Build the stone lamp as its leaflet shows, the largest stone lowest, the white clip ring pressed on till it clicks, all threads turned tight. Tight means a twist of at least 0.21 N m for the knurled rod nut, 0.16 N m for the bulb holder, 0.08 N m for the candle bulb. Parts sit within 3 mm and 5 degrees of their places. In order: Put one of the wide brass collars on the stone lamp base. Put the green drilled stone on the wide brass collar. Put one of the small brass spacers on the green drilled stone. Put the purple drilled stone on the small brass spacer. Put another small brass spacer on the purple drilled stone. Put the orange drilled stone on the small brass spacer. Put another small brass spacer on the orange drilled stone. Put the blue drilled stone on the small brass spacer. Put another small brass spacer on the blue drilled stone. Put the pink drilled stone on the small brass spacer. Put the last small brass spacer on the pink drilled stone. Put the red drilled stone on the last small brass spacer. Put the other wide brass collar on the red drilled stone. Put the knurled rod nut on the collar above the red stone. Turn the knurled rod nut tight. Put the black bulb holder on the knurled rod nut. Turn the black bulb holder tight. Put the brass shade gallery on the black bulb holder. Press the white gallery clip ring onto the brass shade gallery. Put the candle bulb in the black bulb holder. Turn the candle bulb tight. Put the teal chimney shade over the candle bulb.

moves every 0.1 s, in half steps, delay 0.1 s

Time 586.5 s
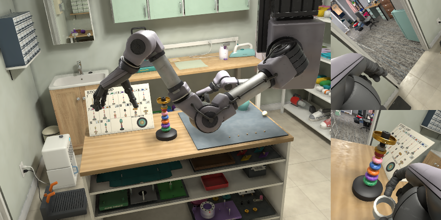C524 R534675653476595481410486541019t515523608i523570609m505545563r488542556l473539552e649640645 L450590473500600500598500480096t515512623i526395624m505394625r484394622l460398603e520606471

R411404508501506513500
R400418509495512509500
R391430512488516503500
R381452514481518491500
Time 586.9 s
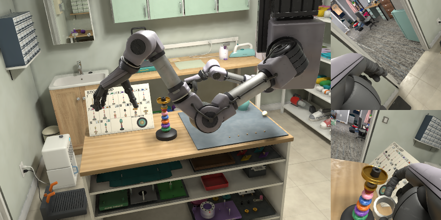C524 R515656655468593483413478544019t515523608i523570609m505545563r488542556l472540551e628647644 L450590473500600500598500480096t515512623i526395624m505394625r484394622l460398603e521606471

R379476515476516482500
R392498509477512475500
R422516503482508475500
R453528498490506483500
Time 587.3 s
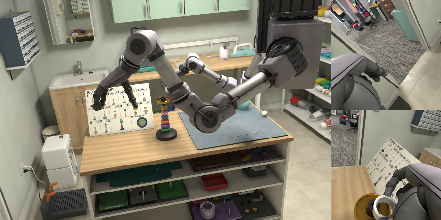C524 R489650657478593469417499556019t515523608i523570609m505545563r488542556l472540551e586645635 L450590473500600500598500480096t515512623i526395624m505394625r484394622l460398603e521606471

R478532495
R493524494
hold
R501502502
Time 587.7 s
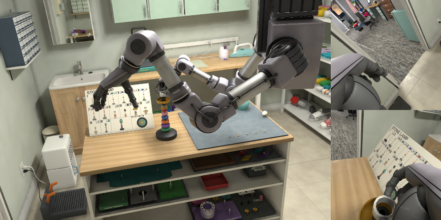C524 R484655656482593467418505558019t515523608i523570609m505545563r488542556l472540551e582645632 L450590473500600500598500480096t515512623i526395624m505394625r484394622l460398603e521606471

hold
hold
hold
R500504500
R500508500498500501500
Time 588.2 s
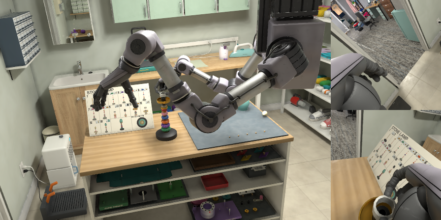C524 R484655656482593467418504558019t515523608i523570609m505545563r488542556l472540551e582645632 L450590473500600500598500480096t515512623i526395624m505394625r484394622l460398603e520606471

R499512498
R500512500
R500510500
R500508500
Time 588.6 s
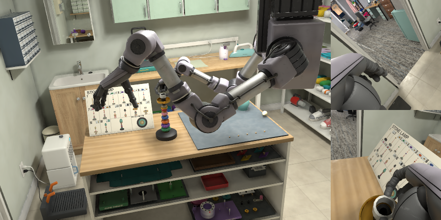C524 R484657656481592467418504558019t515523608i523570609m505545563r488542556l472540551e583645631 L450590473500600500598500480096t515512623i526395624m505394625r484394622l460398603e520606471

R500504500
hold
hold
R500514500t503510497i499489495
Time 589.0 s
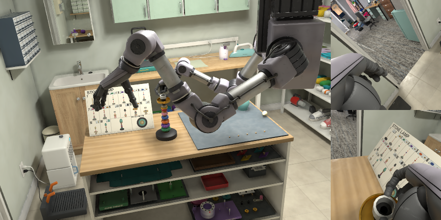C524 R484658656481592467418504558019t515523608i523570609m505545563r488542556l472540551e584645631 L450590473500600500598500480096t515512623i526395624m505394625r484394622l460398603e520606471

R500526500t503517494i498483492r500500501
R500530500t503520493i498481490
R500524500t503521493i498480490r500501500
R500522500t504521493
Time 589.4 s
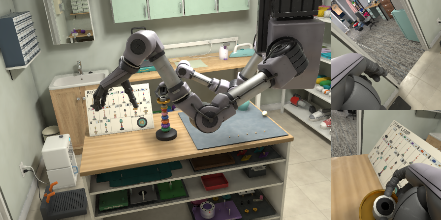C524 R484662656481592467418504558019t515523608i523569609m505545563r488542556l472540551e585646631 L450590473500600500598500480096t515512623i526395624m505394625r484394622l460398603e520606471

R502528499
R504528498t503522493
R504524498
R504516498
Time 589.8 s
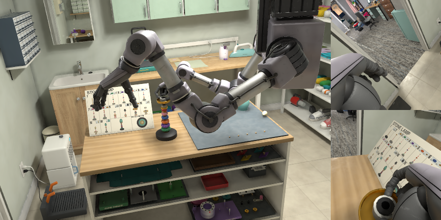C524 R484663656480592467418503558020t515522607i523569608m505545563r488543556l472540551e585646630 L450590473500600500598500480096t515512623i526395624m505394625r484394622l460398603e521606471

R504508498
R502500499
R502496499
R502496499
